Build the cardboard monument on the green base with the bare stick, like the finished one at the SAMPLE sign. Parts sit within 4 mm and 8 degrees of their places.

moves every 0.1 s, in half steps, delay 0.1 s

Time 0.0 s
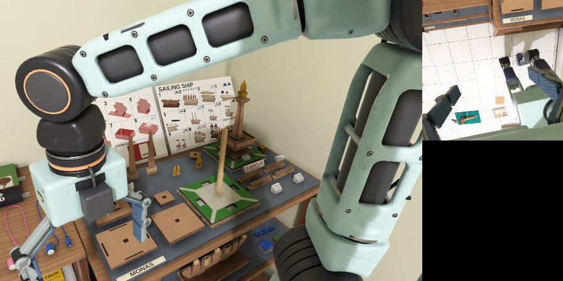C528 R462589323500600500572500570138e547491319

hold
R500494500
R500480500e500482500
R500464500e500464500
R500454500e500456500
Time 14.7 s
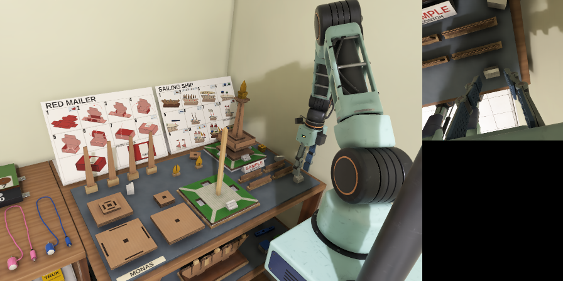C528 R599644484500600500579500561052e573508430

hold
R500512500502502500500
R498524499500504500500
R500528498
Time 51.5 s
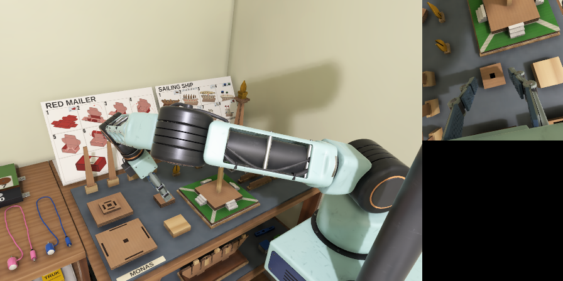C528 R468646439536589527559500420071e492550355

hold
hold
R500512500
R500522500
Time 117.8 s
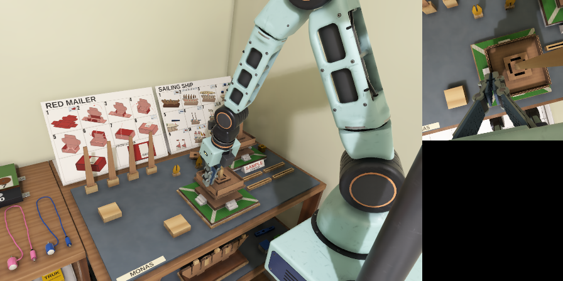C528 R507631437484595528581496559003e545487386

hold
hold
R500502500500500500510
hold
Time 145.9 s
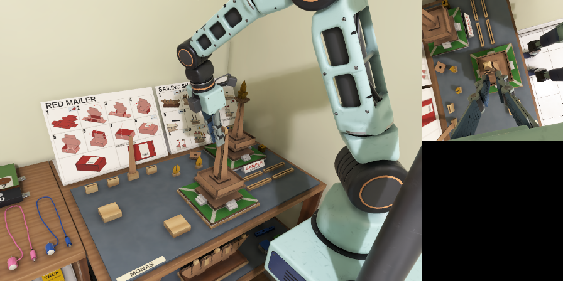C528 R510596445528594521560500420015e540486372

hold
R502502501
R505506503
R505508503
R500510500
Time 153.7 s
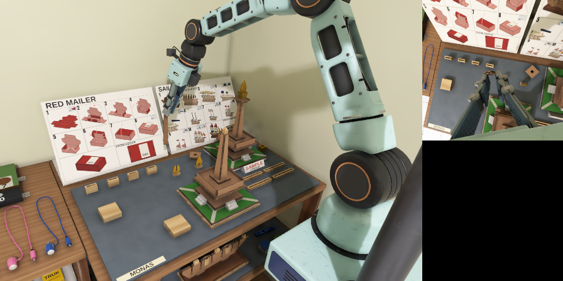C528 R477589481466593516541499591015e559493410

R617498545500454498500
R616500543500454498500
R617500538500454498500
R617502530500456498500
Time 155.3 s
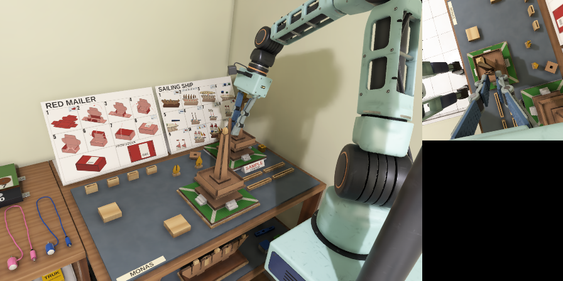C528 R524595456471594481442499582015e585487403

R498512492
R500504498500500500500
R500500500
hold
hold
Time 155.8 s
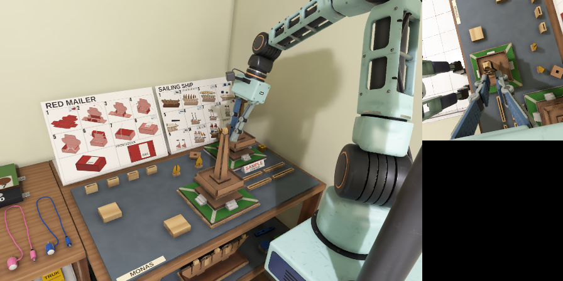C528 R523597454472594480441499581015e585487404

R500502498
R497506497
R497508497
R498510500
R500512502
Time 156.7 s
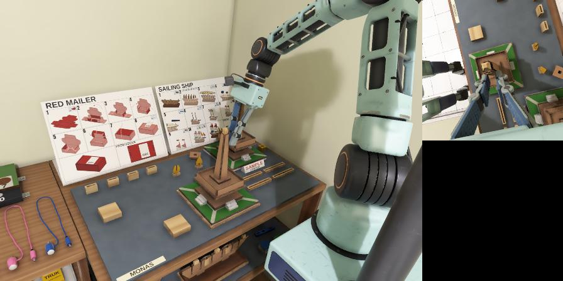C528 R523601454472594480441499581015e585488406

R500512500
R500510500
R500510500
R500508498
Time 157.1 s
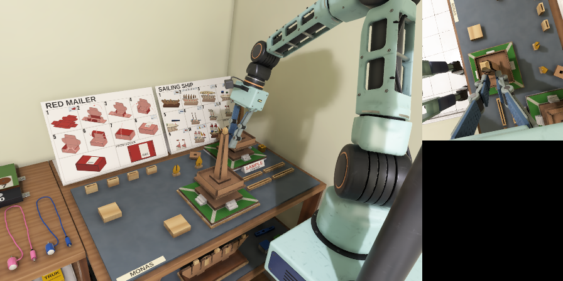C528 R523603454472594480441499581015e585489407

hold
hold
R500500500500500500512
hold
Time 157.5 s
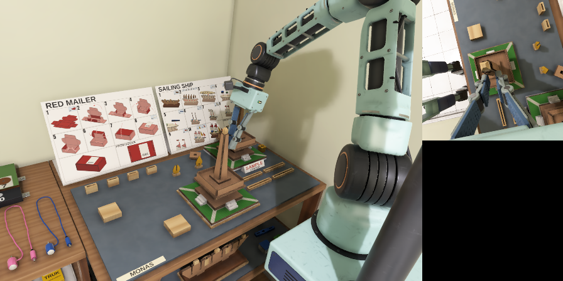C528 R523604454472594480441499581017e585489407

hold
hold
R502500501
R510494508
R520486515
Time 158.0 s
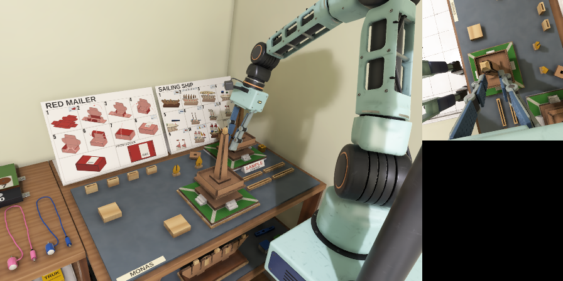C528 R523603454472594480441499581027e585489407

R531478523
R536476526
R523484519
hold
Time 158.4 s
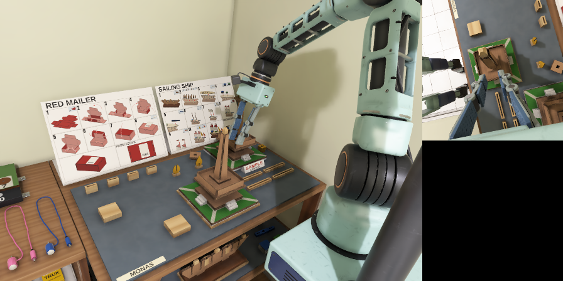C528 R529599459472594481441499581027e587488406

R500500500
hold
R500500502500500500537
R499498511500502500500
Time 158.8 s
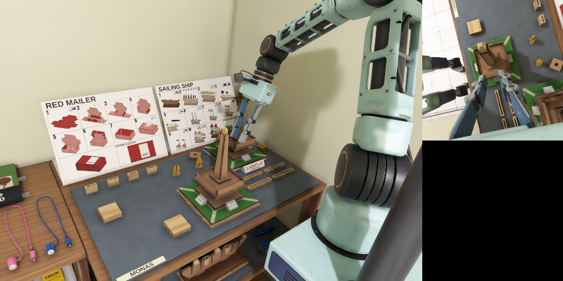C528 R530599459472594480441499581028e587488406

R495498522501504498500
R492516541503508495500
R487538561505512495500
R475552581504518493500
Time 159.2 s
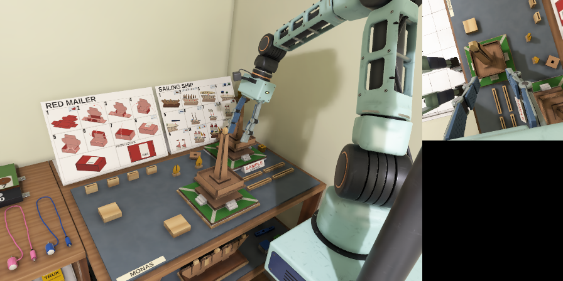C528 R529601466473595483445499583064e586492413

R463556588506524490500
R447554590507526488500
R436546590509528485500
R430540588509530485500
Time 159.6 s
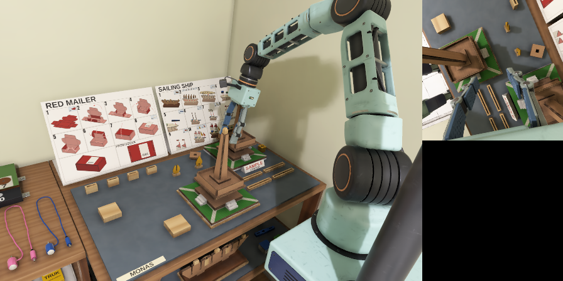C528 R520613484478597490460501592064e574504427

R427536585509530485500
R426540581507528486500
R427552578507528486500
R437570568505526486500
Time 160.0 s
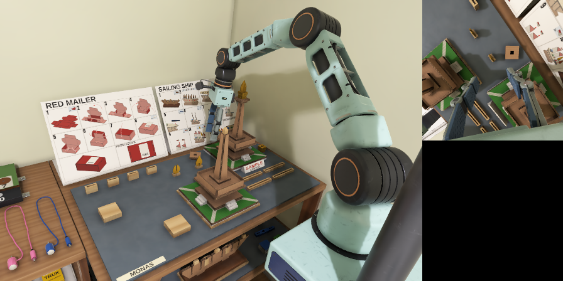C528 R505622502489599497480501598064e555523437

R446582555505524488500
R462588538503520489500
R479580524502516493500
R488564511503512495500
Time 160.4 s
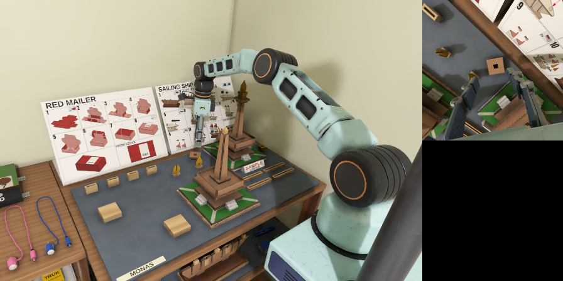C528 R495639512498600499496501600064e541548441

R495542505503508497500
R496522501
hold
hold
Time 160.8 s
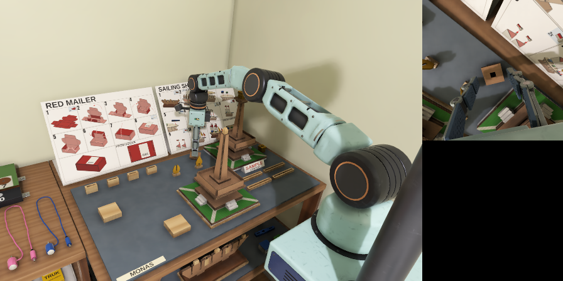C528 R494648513500600500501500600064e539553441

hold
R500510502
R500522502500502500500
R500526500
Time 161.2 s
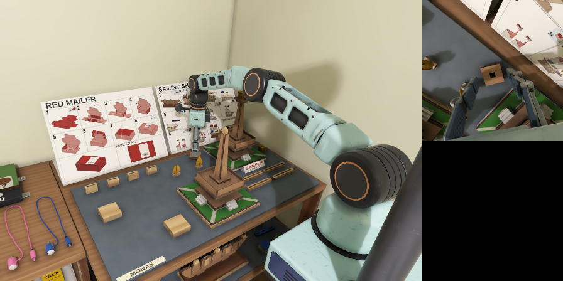C528 R494649514500600501501499600064e539554442

R500522500
R500516500
R500510500
hold
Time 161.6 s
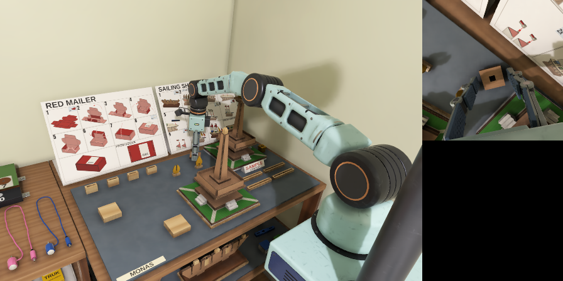C528 R494653514500600501502499600064e539557442

R500502500
hold
hold
R500500500500500500478
hold
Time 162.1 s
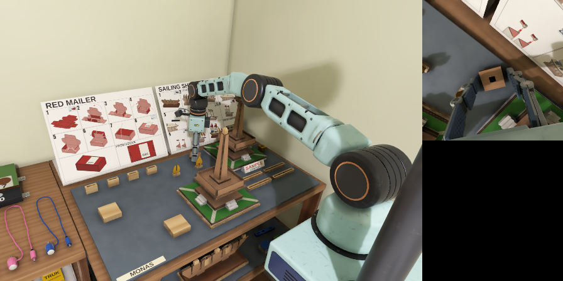C528 R494654514500600501502499600064e539557442

hold
hold
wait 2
R500500500500500500497
R500492500
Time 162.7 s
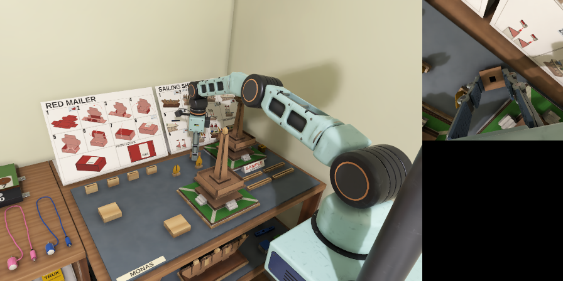C528 R494654514500600501502499600045e539557442

R500480500
R502456500500496500500
R501434498500492500500
R503408489500486500500
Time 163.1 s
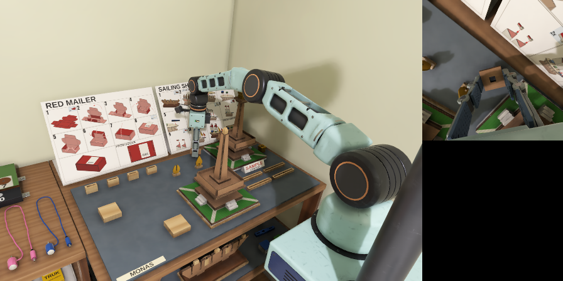C528 R494645514500600501499499600045e540550441

R505392480500482500500
R509384471500480500500
R511390462498478499500
R514394451498476499500
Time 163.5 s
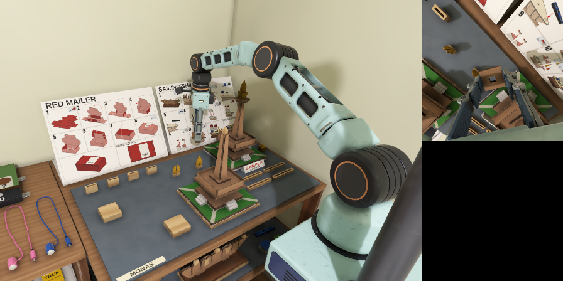C528 R496621508499600501484499599045e545529436

R520402439498476500500
R522406426500474500500
R525414419500474498500
R525422413498474499500
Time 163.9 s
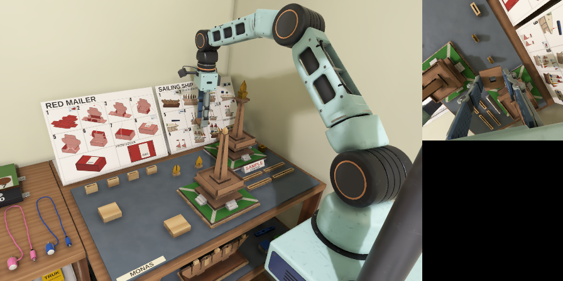C528 R500600493499600502466498594045e553507424

R529430412498474499500
R534434407498476499500
R535438404496478499500
R539450401496480499500
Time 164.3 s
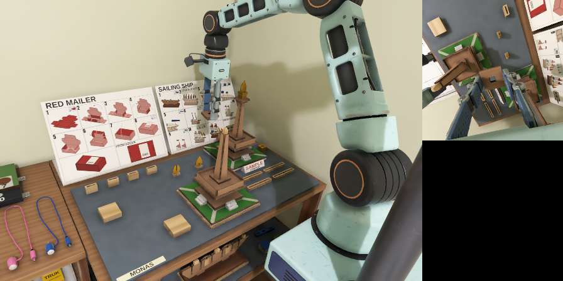C528 R507586473499600501449498586045e562491407

R543460400498482499500
R539472412498488499500
R532484424
R522500449498498499500
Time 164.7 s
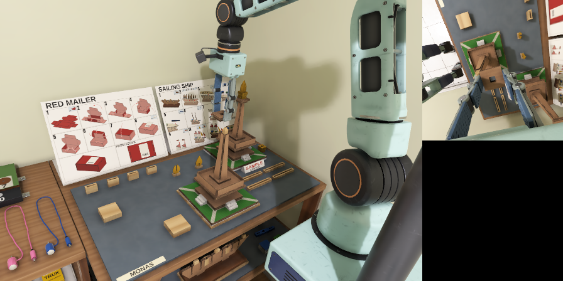C528 R515579454499600501441499581045e570481389

R513510470
R505510486
R503506495498500500500
hold
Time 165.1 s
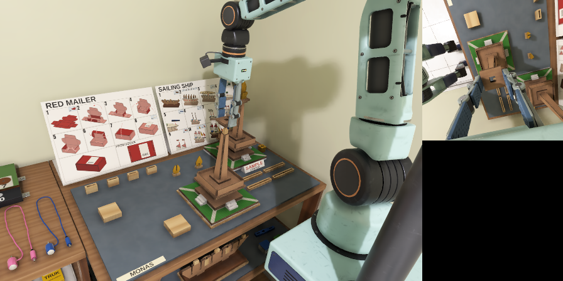C528 R517581450499600500441499581045e571480385

hold
hold
R500502500
R500506500
R500510500
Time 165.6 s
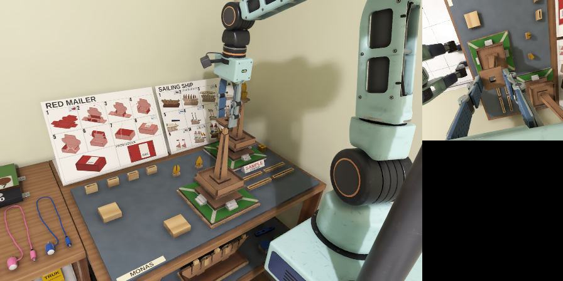C528 R517581450499600500441499581045e571480385

R498512500
R500512500
R500512498
R500512498
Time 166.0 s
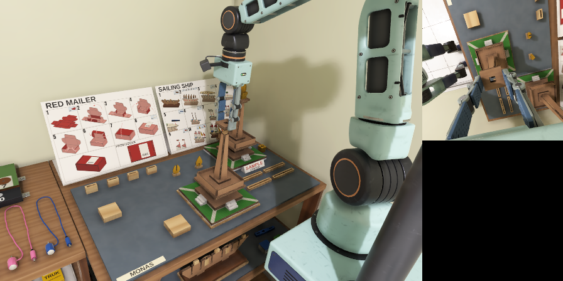C528 R517584450499600500441499581045e570481387

R500510500
R500510502
R500510500
R500510500
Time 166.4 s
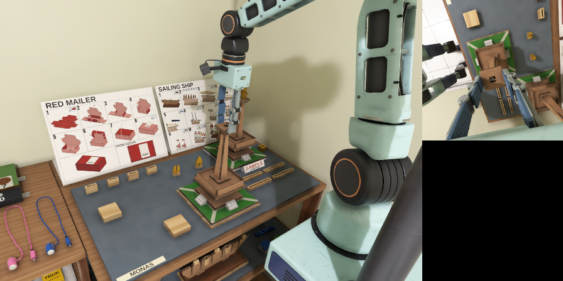C528 R517586449499600500441499581045e570481387

R500510500
R500512500
R500512500
R500510500
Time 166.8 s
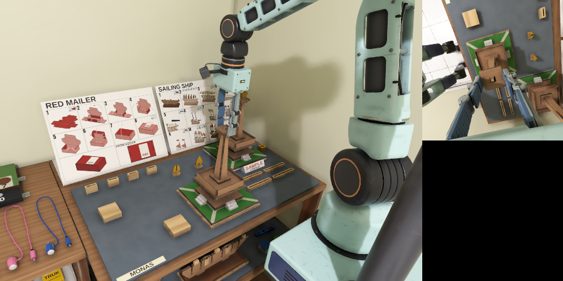C528 R517588449499600500441499581045e570481388

R500510500
R500508500
hold
hold
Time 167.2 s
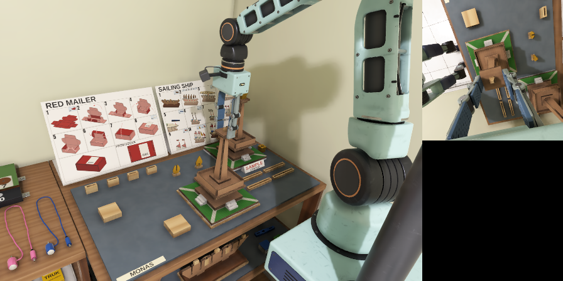C528 R517590449499600500441499581045e570481389

R500502500500500498519
hold
R500500500
hold
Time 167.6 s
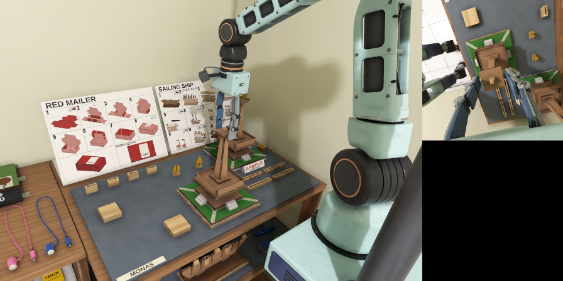C528 R517590449500600500441500581064e569482389

R500498500
R500490500500500502500
R500478500
R500466500
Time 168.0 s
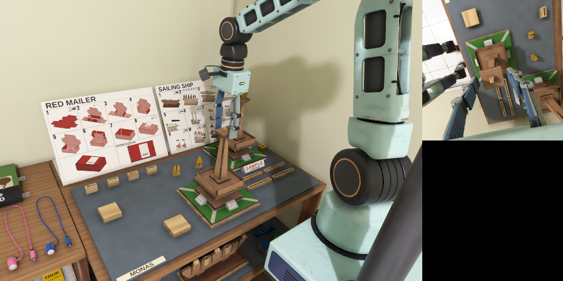C528 R517588449499600500441499581064e570481388

R500462500
R500474500
hold
R500500500
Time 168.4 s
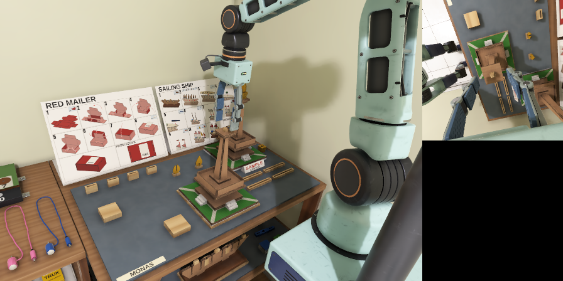C528 R517582449499600500441499581064e571480386

hold
R500496500500502500482
R503480503500510500500
R508460506500520500500
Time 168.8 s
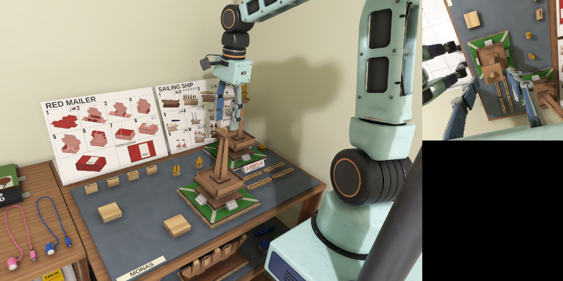C528 R517581450499600500443499582057e571480385

R523448519500530500500
R539450533500538500500
R556470550500548500500
R564492558500554500500
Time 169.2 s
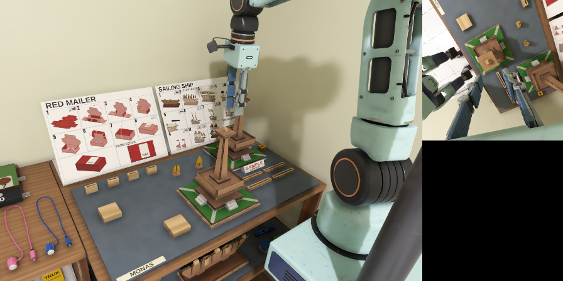C528 R525571456499600501469499595046e573480384

R569508559500558500500
R563518554500558500500
R558524549500556498500
R556528548500556498500
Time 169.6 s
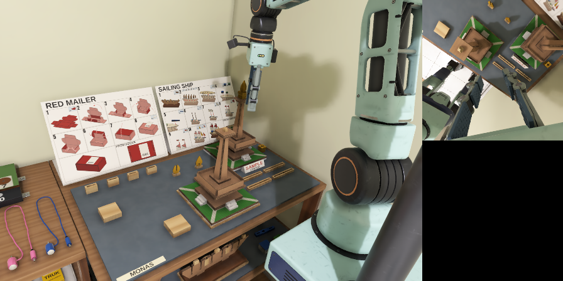C528 R539574468499600500512500599046e574481390

R556528548502556500500
R553530546502556500500
R550530543502558500500
R550532543500558500500
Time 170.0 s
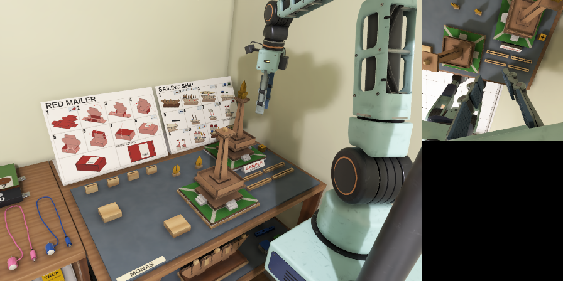C528 R550580477500600500548500588046e575483395

R550532541500556500500
R550532543502558500500e509516537
R546532542502556500500
R546534542500556500500
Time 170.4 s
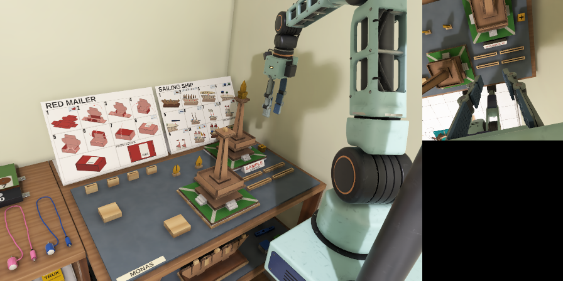C528 R562588487500600500583500555046e576487405

R544536544500558500500
R544536543502558500500
R544536543501556498500
R542536545502556500500
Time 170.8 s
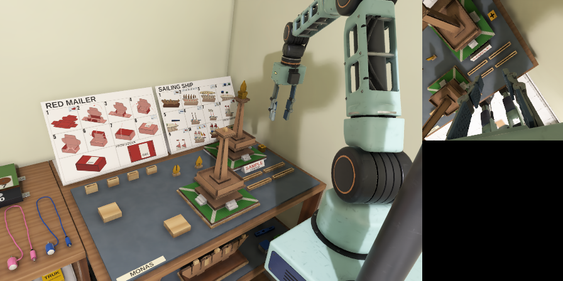C528 R572596497500600500599500515046e576493414

R541542549500558500500
R539542548500556500500
R536546551502556500500
R535550555502558500500
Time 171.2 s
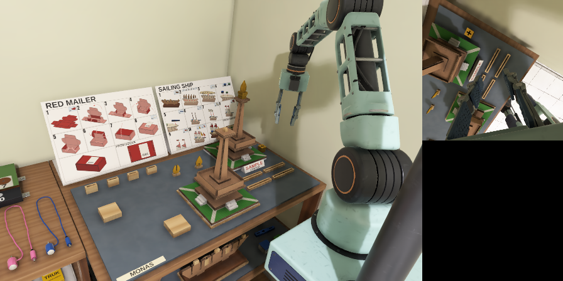C528 R580605507500600500596500472046e577502425

R529554559502558500500
R522558561502556500500
R503566561502556500500
R486574566502556500500
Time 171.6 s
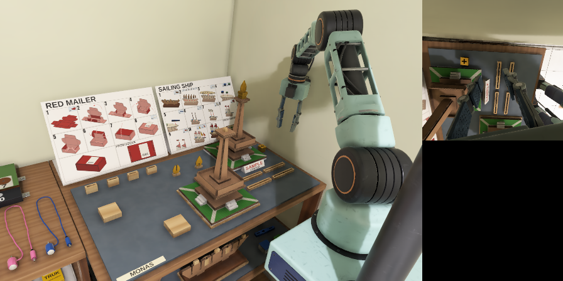C528 R585618520500600500575500433046e576518438

R460578564502548500500
R441582560502538500500
R439578553502520500500
R447570544502506500500
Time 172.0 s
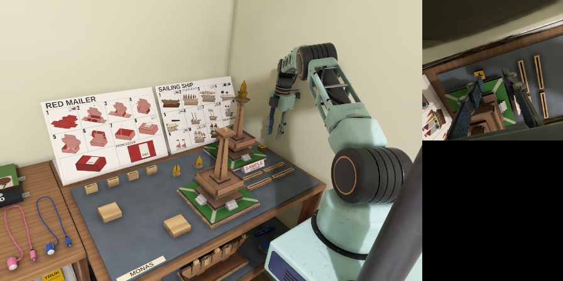C528 R575636533501600499554499416046e571541448

R466552529
R480540518
R492520508
hold
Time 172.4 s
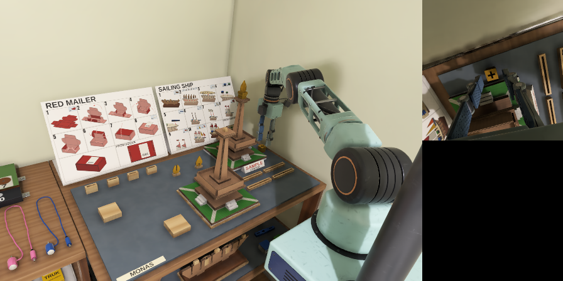C528 R570645537501600500553499416046e571554451

hold
hold
R498512500
R498524500
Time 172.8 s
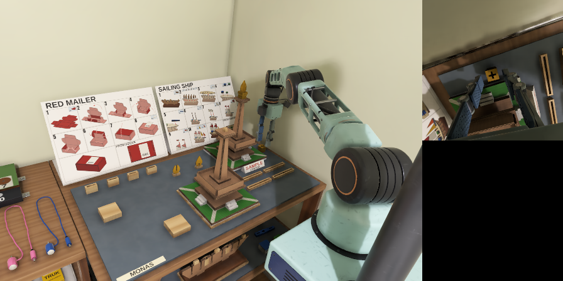C528 R570645537501600500554500416046e570554451

R498530500
R500524502
R500518502
R500512500
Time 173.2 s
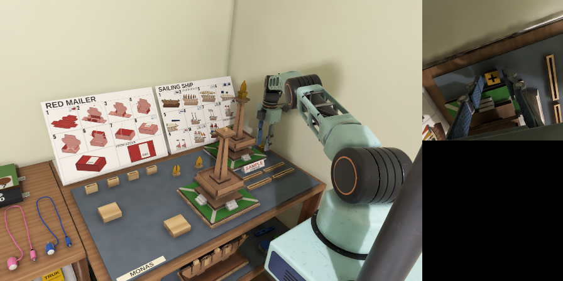C528 R570651537501600500554500416046e571558452

hold
R500500500
hold
hold
R500500500500500500478
